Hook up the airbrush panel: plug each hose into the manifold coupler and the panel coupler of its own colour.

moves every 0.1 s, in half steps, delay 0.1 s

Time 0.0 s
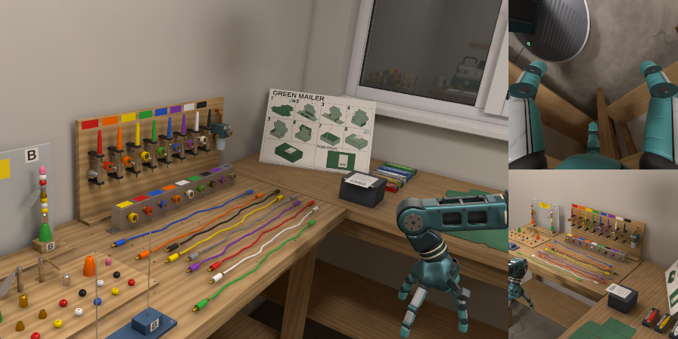C519 R612655470500600500403500526148t500416653i573542653m427542653e653570459

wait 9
R500498500500496503500
R497488494504480516500t500506500i495497500m505497500
R494476489507460527500t500512500i490494500m510494500
R490460484510450530500t500511500i490494500m510494500
R486450480513448527500t500509500i491495500m509495500
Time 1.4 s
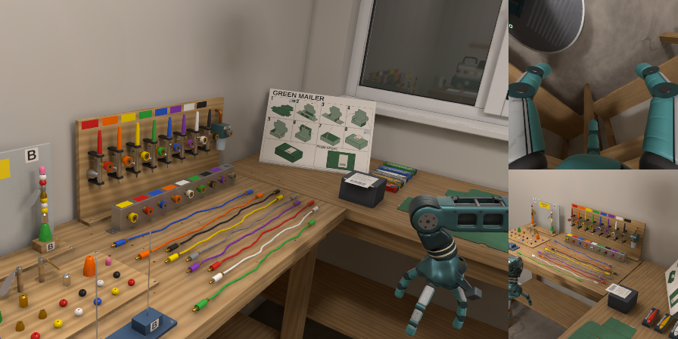C519 R611653469489599502401489511139t500422653i567539653m433539653e661572456

R482446479513448524500t500506500i491495500m509495500
R480446480513450521500t500505500i491495500m509495500
R480448480513452518500t500505500i491495500m509495500
R480448477515452516500t500507500i491495500m509495500
R479448476515454513500t500508500i491495500m509495500
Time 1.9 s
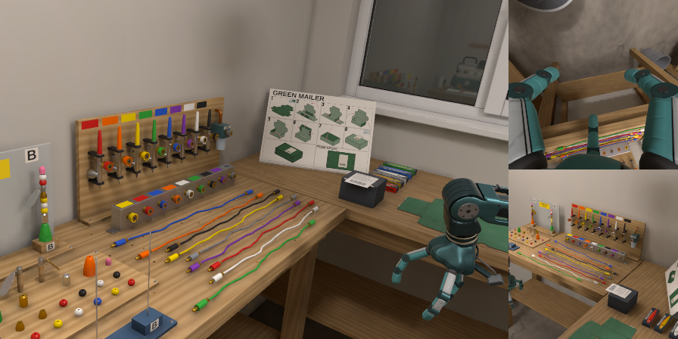C519 R606638463467594502412470463110t500434653i553531653m447531653e675573453

R476448476515454510500t500508500i490494500m510494500
R476450476516454507500t500508500i490494499m510494499
R473450473516454504500t500508500i490494495m510494495
R472452472517454500500t500508500i489494489m510494489
R469456469517454497500t500509499i489494485m511494485
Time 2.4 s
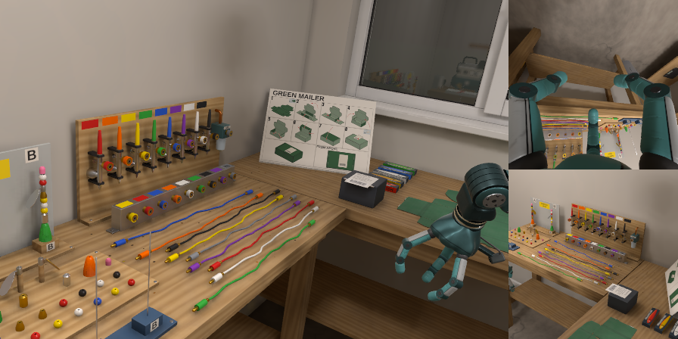C519 R599623456459591499443474422075t500448653i537521650m463521650e677573454

R466462466517454497500t500512494i490494489m510494489
R465468464517454494500t500512489i491495494m509495494
R468476467517454489500t500511486i493496498m507496498
R473486476514458486500t500511489i496498499m504498499
R485494487507474490500t500509494i497498500m503498500
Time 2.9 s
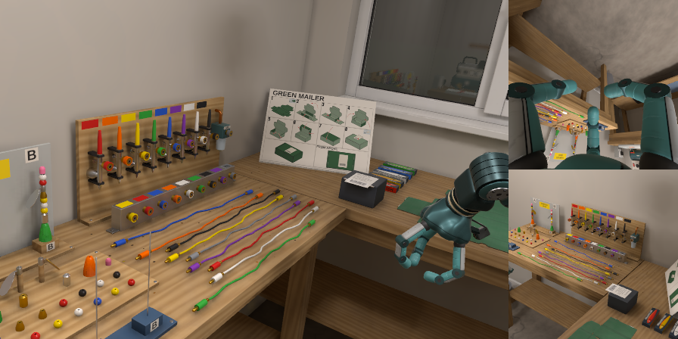C519 R590614447466594497481490402041t500466640i522513637m477513637e668573452

R497500497503492497500t500507498
Rt500505500
R503500500t500496503i496498498m504497498
Rt500501501i500500499m500500499
Rt500503499i501500500m499500500 B504500499
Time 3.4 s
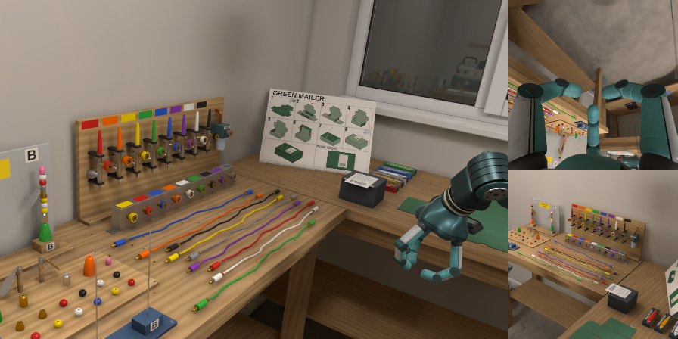C519 R589614446469595497488493401031t500472638i519511636m481511636e665572451

B511500497
B521500494
B530500492
B538500489
B545499487
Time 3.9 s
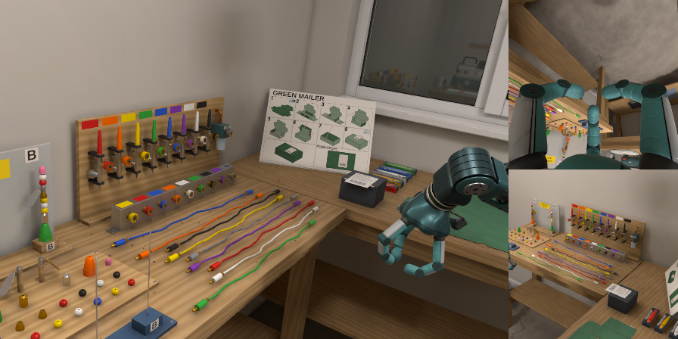C519 R582613449469595498486493401030t500476636i520512636m480512636e658572453

B552499485
B557499485
B562499485
B566499483
B569499482
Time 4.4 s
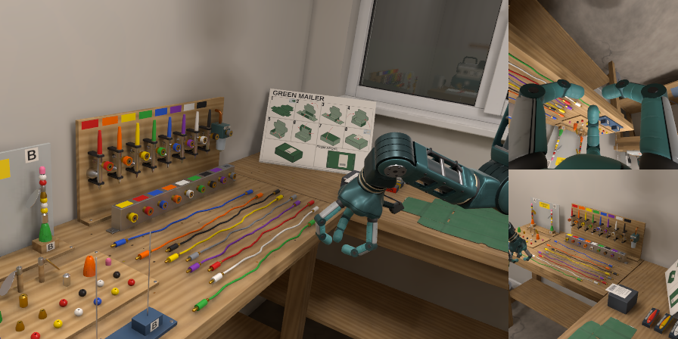C519 R551614465469595500480493402030t500476636i520512636m480512636e631572464

B570499481
B570499481
B569499481
B568499482
B564499483
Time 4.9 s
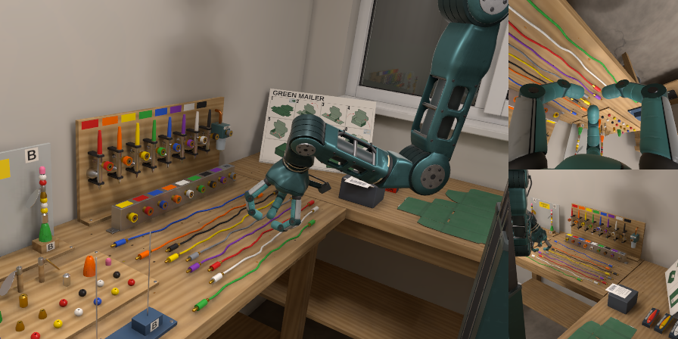C519 R520614485469595502474493404030t500476636i520512636m480512636e596572479

B560499484
B554499485
B548499487
R503498500500500500500 B541499490
R504498499 B534500492
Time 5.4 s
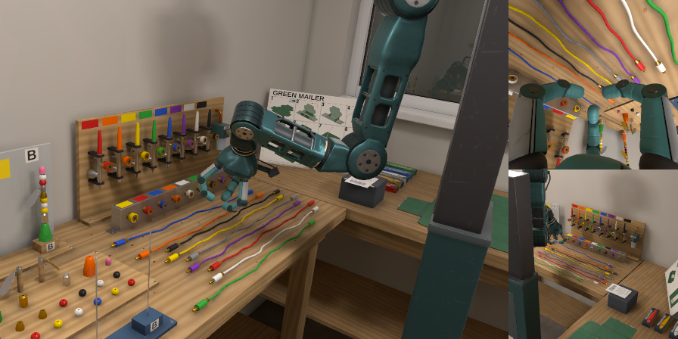C519 R490614506469595504468493406030t500476636i520512636m480512636e568572494

B525500495
B516500495
B507500497
hold
hold
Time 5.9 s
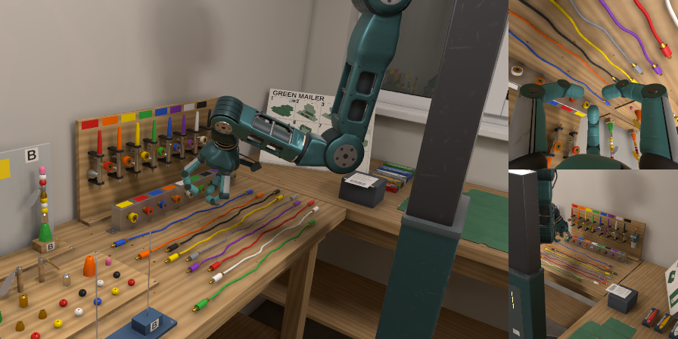C519 R481614512470595504466493406030t500476636i520512636m480512636e557572500

hold
hold
hold
R483504494504480496500
R468508484509460492500
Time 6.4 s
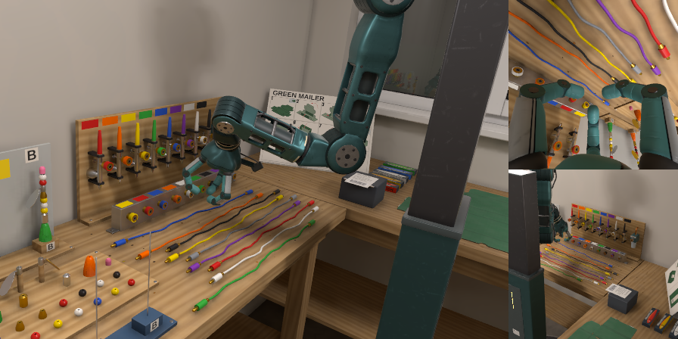C519 R482614511470595504468494406030t500476636i520512636m480512636e557572500

R451512476510450487500
R438516471509450489500
R428518467507450490500
R424518466507452490500
R424518466506452492500
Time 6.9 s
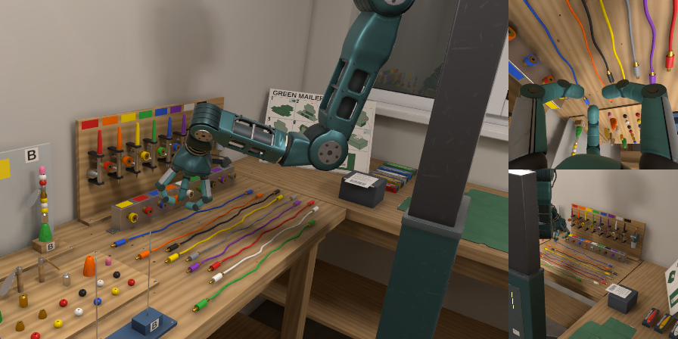C519 R466618504479598500513503401030t500476636i520512636m480512636e547571498

R427520466504450493500
R428522467504450493500
R428526467503450492500
R435530468501450493500
R445534476500450494500
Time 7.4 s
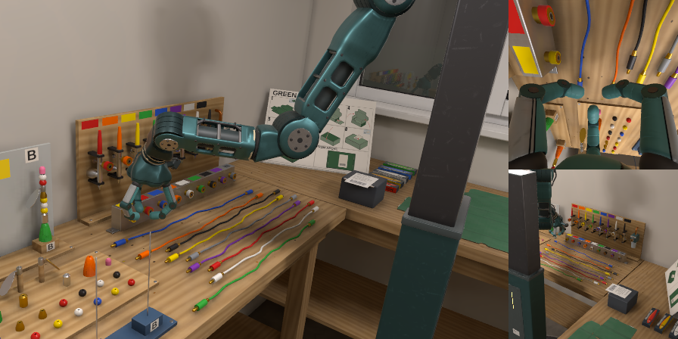C519 R447624494489599497557504418030t500476636i520512636m480512636e529565494

R459532484499450496500
R473526490499452496500
R489516494497470497500
R499508499
hold
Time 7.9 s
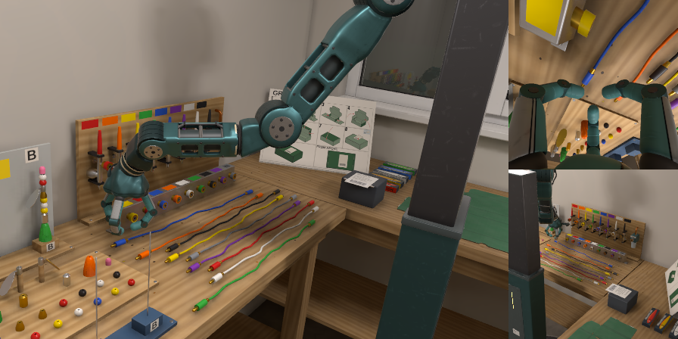C519 R439631491496600493583500444030t500476636i520512636m480512636e520560494

R501502501
hold
hold
R501514510
R501526518503500500500
R501534518
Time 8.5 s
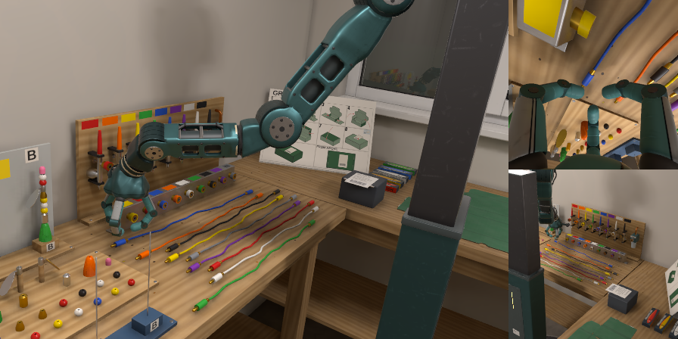C519 R439632491495600493583500444030t500476636i520512636m480512636e520560494

R499536513
R501532507
R501522501
R500512500
R500506500
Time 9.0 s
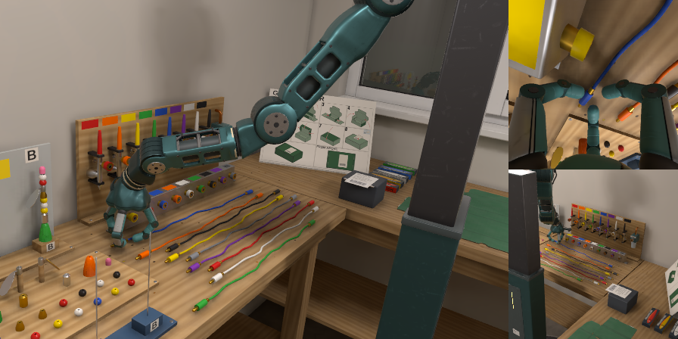C519 R439641495496600494583500444030t500476636i520512636m480512636e517558495

R500504500
hold
hold
hold
Rt500505500i496498500m504498500
hold
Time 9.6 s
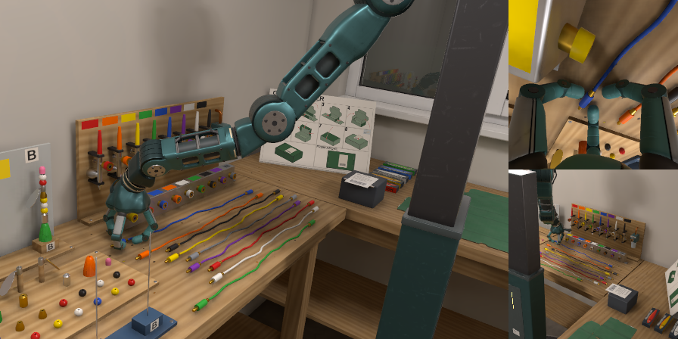C519 R439642495495600494583500444030t500476636i520512636m480512636e516557495

Ri496498500m504498500
Rt500504500i496498500m504498500
Ri496498500m504498500
Rt500504500i496498500m504498500
Rt500499500i496498500m502499500
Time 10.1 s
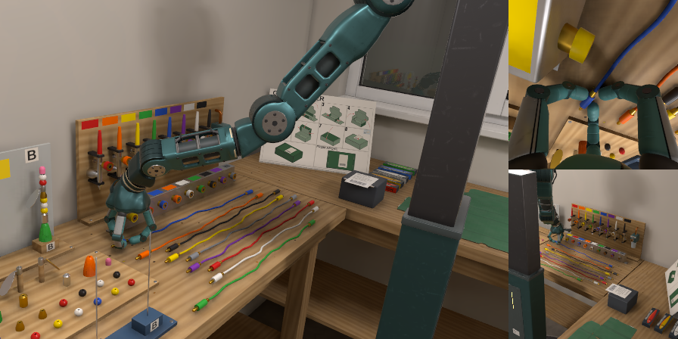C519 R439642495495600494583500444018t500483637i515508636m485509637e516557495

Ri496498500m499500500
Rt500502499i498499498m503498498
Rt500507497i494496495m508495495
Rt500510494i490494491m512493491
Rt500510493i489494491m512493490
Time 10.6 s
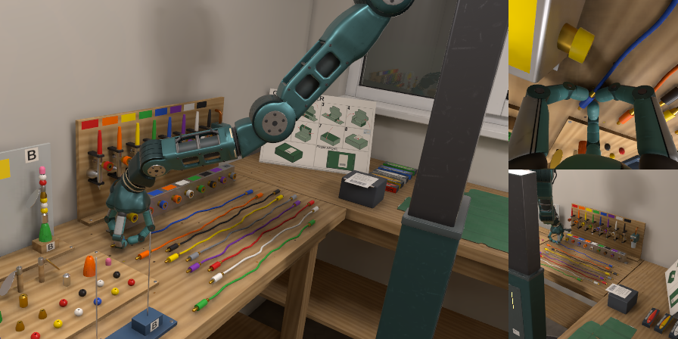C519 R439642495495600494583500444013t500483637i511506635m487507636e516557495

hold
R500500500t500511494m511494491
R500502500
R500506500
R500500500
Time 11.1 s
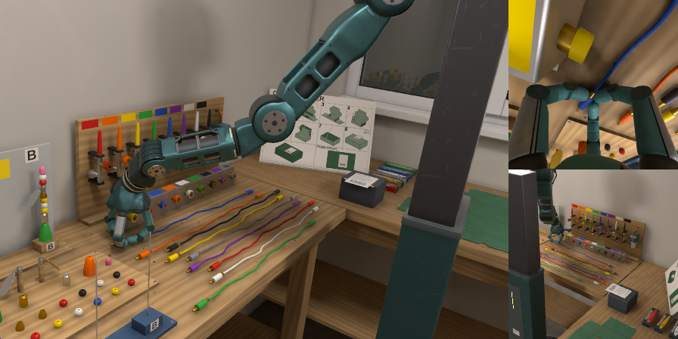C519 R439642495495600494583500444009t500483635i509505635m490506635e516557495

R500488500
R500476500
R501468501
R503456503497512500500
R508442506496534499500
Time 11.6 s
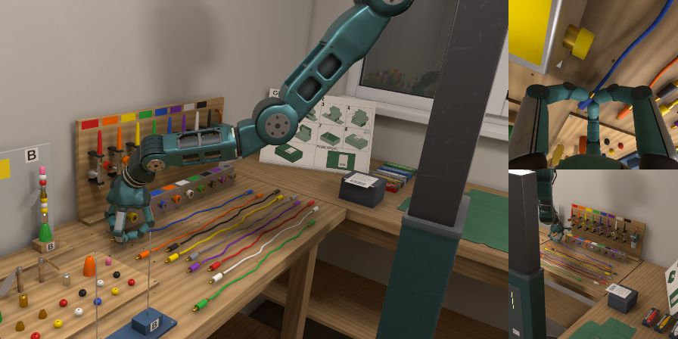C519 R439639495495600494583500444009t500483636i509505635m490506635e518559495

R524438519494548500500
R546442538494552500500
R568460554493554499500
R577484561492556497500
R582504568493556496500
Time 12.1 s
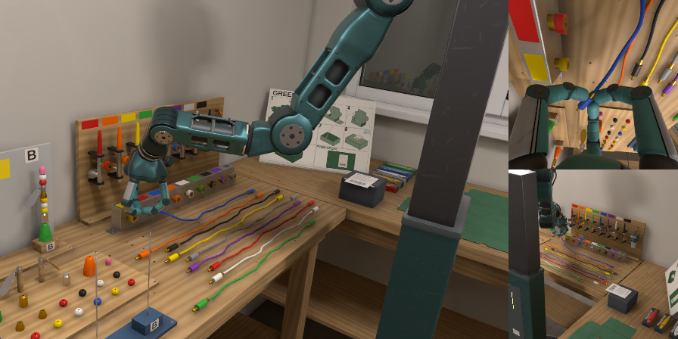C519 R448624502492599491554497416009t500483636i509505635m490506635e528565498

R582512568493554496500
R572520567492554497500
R553528568490554496500
R525532562492554494500
R494534548492552494500
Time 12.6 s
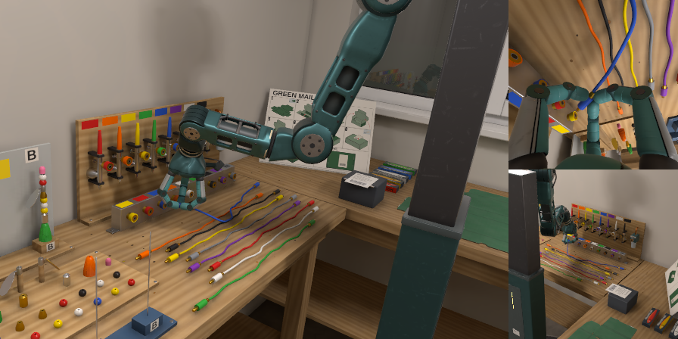C519 R468627520489599487505488401009t500483636i509505635m490506635e540569503

R476528532490552496500
R477520520490554496500
R484512510493542496500
R493504504
R497500500
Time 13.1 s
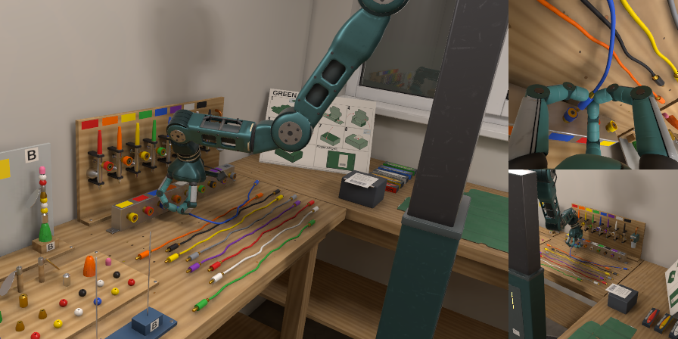C519 R464634528486598485461480410009t500483636i509505635m490506635e529565508

R500500500500500500500
hold
hold
R494502503500498500500
R490504507499496499500
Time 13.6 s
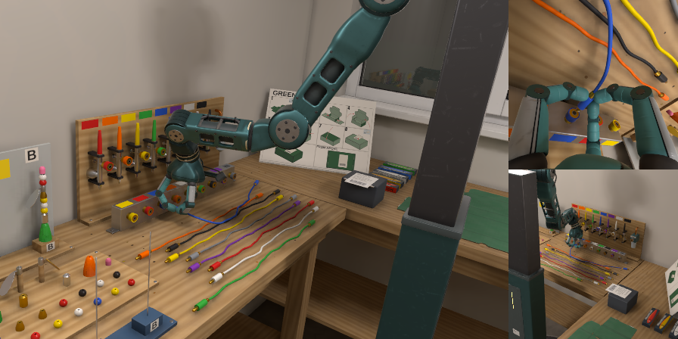C519 R464634528486598484457480412009t500483636i509505635m490506635e528564508

R487502510
R484500510
R484500510
R484498510
R487496510
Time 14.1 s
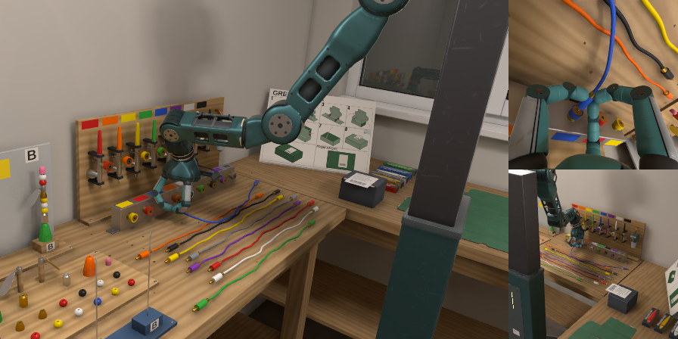C519 R461635530488598483459480411009t500483635i509505635m490506635e524562510

hold
hold
hold
R483496511
R479496513501498501500t500516490i485491486m517490484
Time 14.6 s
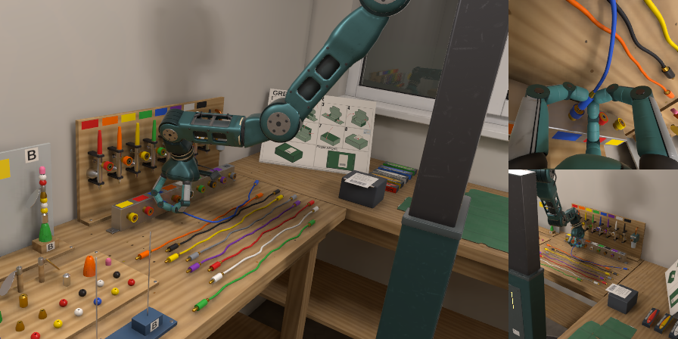C519 R460635531487598483459480411009t500483635i508505634m490506636e523561510

R474494517t500522484i479488477m523487475
R470492518i479488477
R465492521
R462492524501498504500i479488476
R462492524
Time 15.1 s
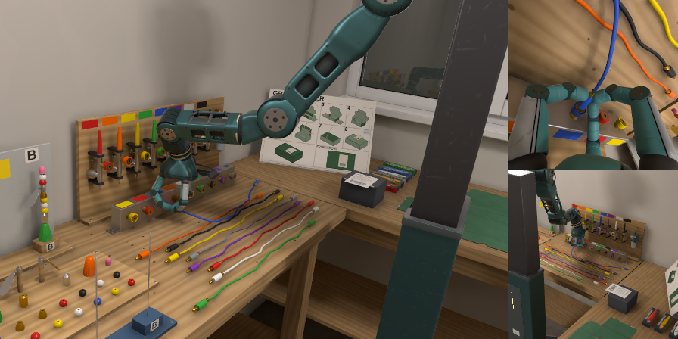C519 R460635531489598483459480411007t500483635i507504635m491505636e520559511

R463492522
hold
hold
R479496513501502504500
R487498507501504504500
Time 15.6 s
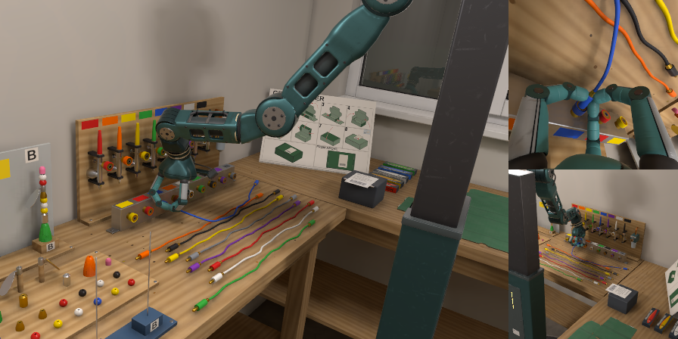C519 R459635532489598483460480411007t500483636i507504635m492505636e519559512

R494498503
R499500501
R501500499500500500500
R504500499
hold
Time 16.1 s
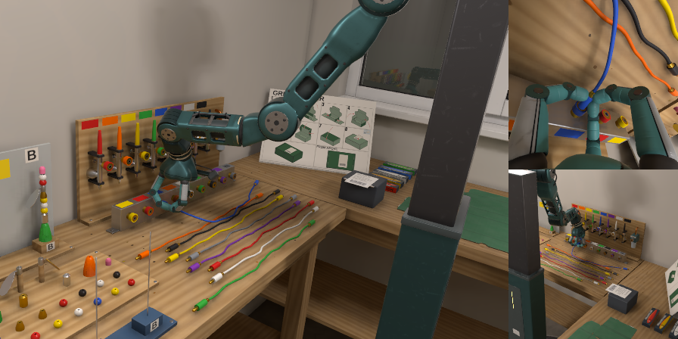C519 R459635532486598484459480411006t500483635i507504635m492505636e522561511

hold
Rt500518489i484491483m518490481
Rt500506497i494496495m507496495
R503498500t500499500i501500500m499500500
Rt500499500i501501500
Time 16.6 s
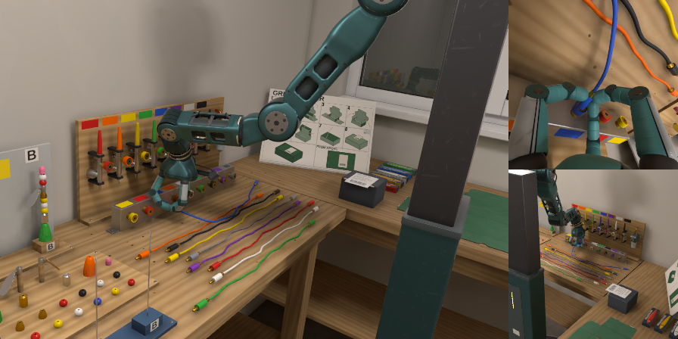C519 R459635531487598484459480411006t500483635i506504635m492505636e522561510

R504496499t500499500i502501500m498501500
R504492499t500498499i502501499m498501499
R507480496t500495500i507504500m494504500
R514466494t500492500i512507500m488507499
R524456504501502499500t500495501i510506502m491505501
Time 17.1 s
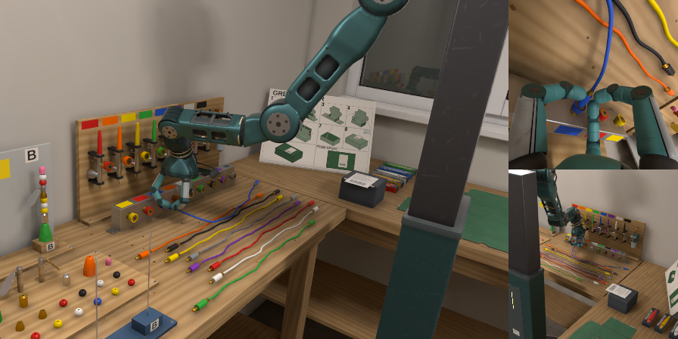C519 R460633531487598484459480411012t500480635i509505635m489506636e524562510

R534454520501506496500t500500501m495503500
R545470551503508494500
R553486580504506496500t500503500
R560496595504506496500
R562498599503506494500
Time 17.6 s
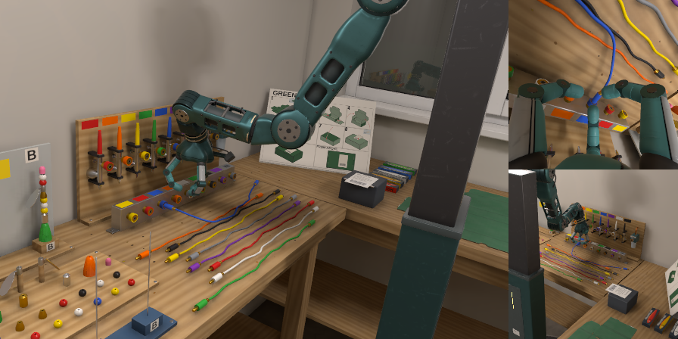C519 R470623541489599487454483413030t500476637i519511636m480512636e531565512

R563500601503506494500
R562500599504506496500
R563500598506508494500
R562500597506508494500
R562500599506506497500
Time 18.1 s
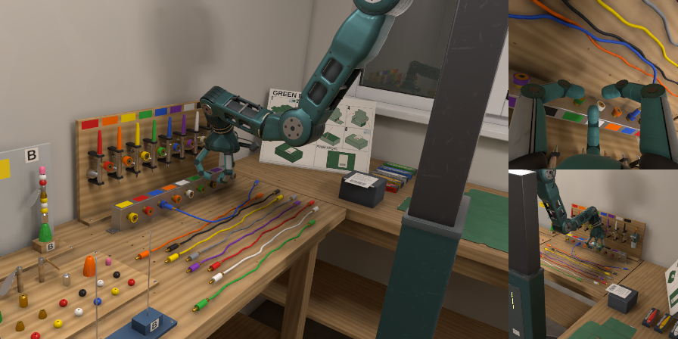C519 R487623568493599490448488415030t500477636i520511637m480512636e536565521

R562500599506506497500
R562500599506506494500
R562500597506506494500
R557504592506508497500
R553510585506508497500
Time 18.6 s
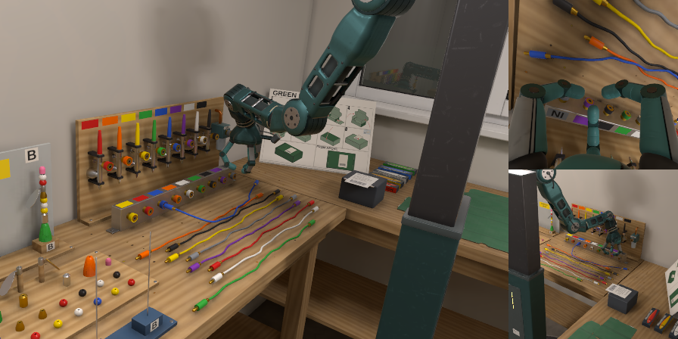C519 R504623595496600494443493418030t500477636i520511637m480512636e538562533

R545520571506506494500
R535526555506506494500
R522528537507506496500
R514524523506506497500
R506516509504504499500
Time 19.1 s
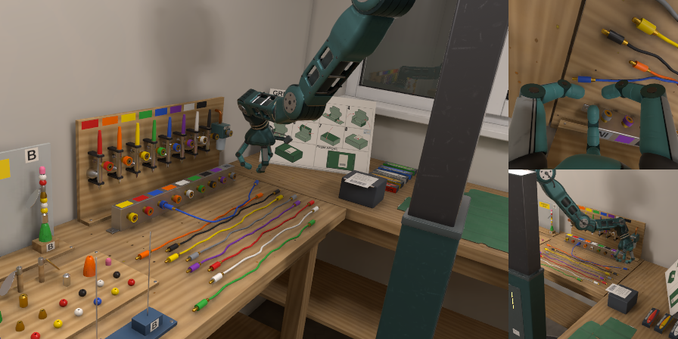C519 R515628612499600498438498422030t500477636i520511637m480512636e538555545

R501508504
hold
hold
hold
R506516497
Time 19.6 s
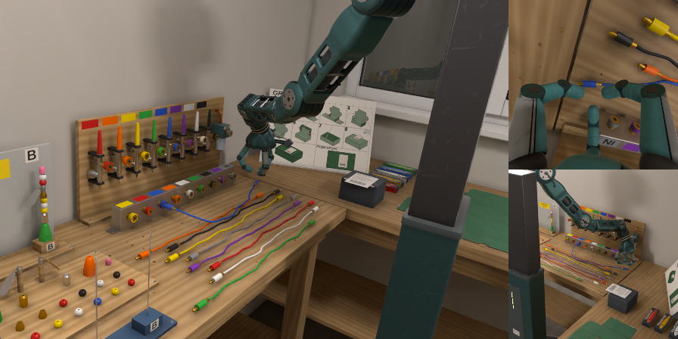C519 R516631614500600501436500423030t500477636i520511637m480512636e537554546

R511530494499498499500
R510536496499496499500
R504534499500496500500
R503530500
R503522500
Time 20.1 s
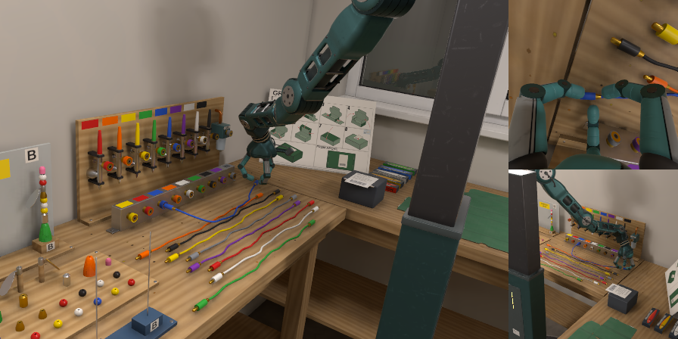C519 R518639613500600500438500421030t500477636i520511637m480512636e537553548

R500512500
R499506499
hold
R500500500
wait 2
Rt500505500i496497500m504498500
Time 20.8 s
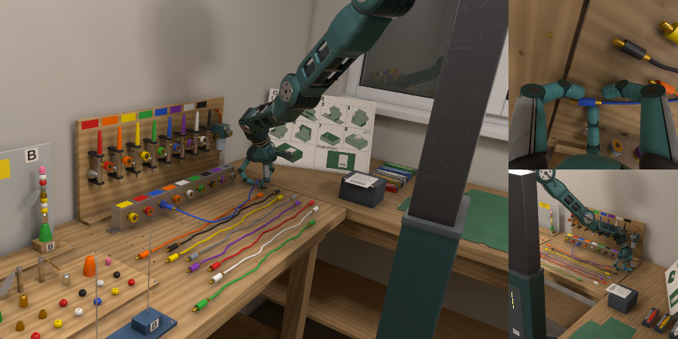C519 R518642613500600500438500421030t500477636i520511637m480512636e536550551

hold
R500500500i496497500m504498500
Rt500504500i495497500m504498500
Rm504498500
Rt500504500i495497500m504498500
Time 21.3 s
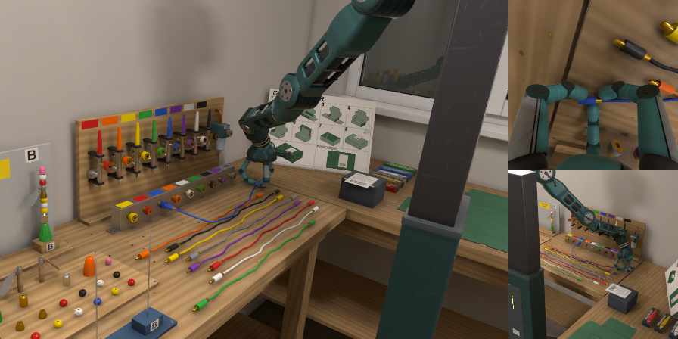C519 R518642613500600500438500421019t500482636i515508637m484509636e536550551

Rt500504500i495497500m499500500
Rt500499500i495497500
Rt500501499i498499498m503498498
Rt500504497i495497495m509495495
Rt500507496i493496493m511493493
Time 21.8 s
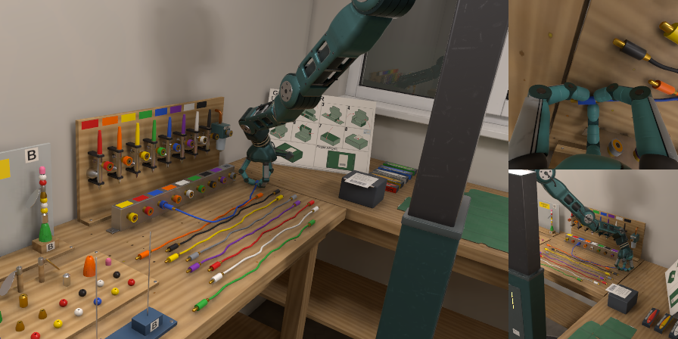C519 R518642613500600500438500421013t500485637i509505637m484509637e536550551

Rt500506496
hold
R500500500i493496494
R500504500m511494494
R500506500i492496493m511494493
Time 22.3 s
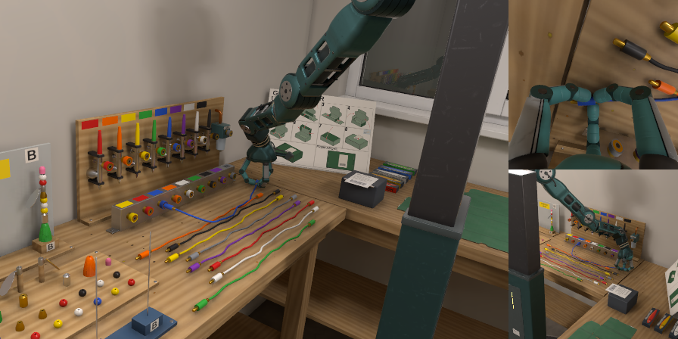C519 R518642613500600500438500421010t500487636i508505636m485508636e536550551

R500500500
R500490500t500505496m511494493
R500478500i491495493m512493493
R500468500t500506496
R499456496500492500500m513493492
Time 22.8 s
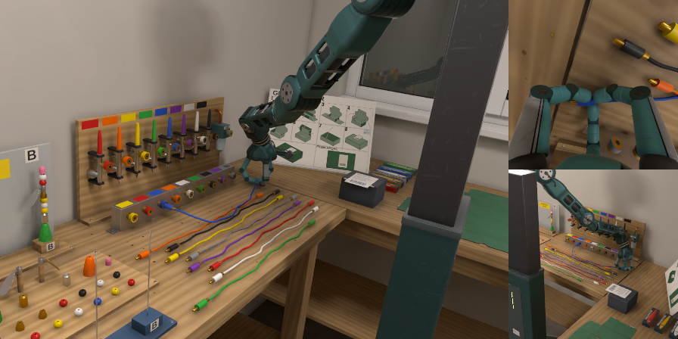C519 R518640614500600500438500421009t500487635i508505635m485508636e537552549

R493442490500480500500i491495492
R482436473500472500500i490495491m514492491
R465436453499468499500i490495491
R451440433499466499500i490495491
R440448419500468500500i490495491
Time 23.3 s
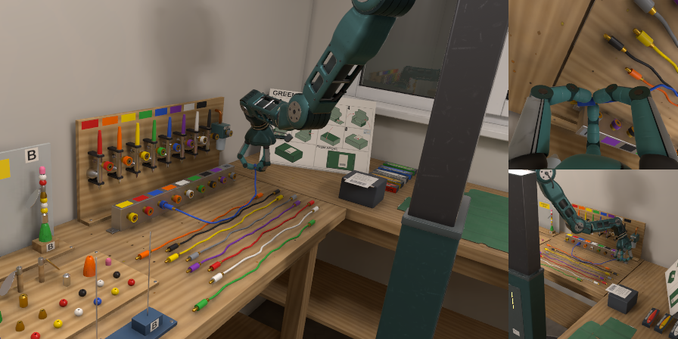C519 R514625608501600500454500411009t500488635i508504635m485508636e541561537

R435456412499468501500
R434460410497468500500
R434460410497468500500
R434460410497468500500
R434462410497470500500
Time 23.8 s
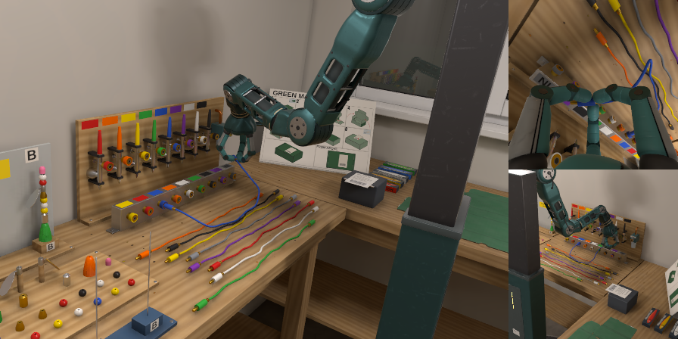C519 R497613585501600500482500402009t500488635i508504635m485508636e541566523

R434462410499470499500i490496491
R431464419499468499500i490496491
R428470433499468501500i490496491
R434484459497468503500i490496491
R439496487497468500500i490496491
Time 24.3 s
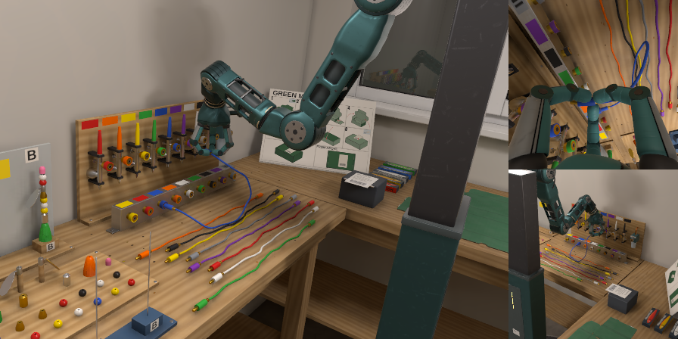C519 R479603562502600500512500401009t500488635i508504635m485508636e536566516

R452502505497470500500i490496491
R467506513499470501500i490496491
R483506511499476501500i489496491
R491502506i489496491
R497500503i489496491
